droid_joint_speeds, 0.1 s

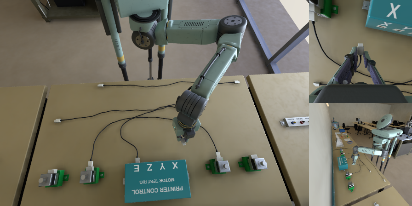R joints -59 105 83 114 -98 -84 -51, 712 5 82, 19 0 -98, -7 -100 -1, 16. Torso joints 617. Base. Camera 791 -156 711, -39 15 -91, 32 95 1

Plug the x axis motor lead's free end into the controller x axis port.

[0.50, -0.03, 0.14, -0.35, -0.23, -0.25, 0.40, 1.00, -0.001, 0.000, 0.000, 0.00]
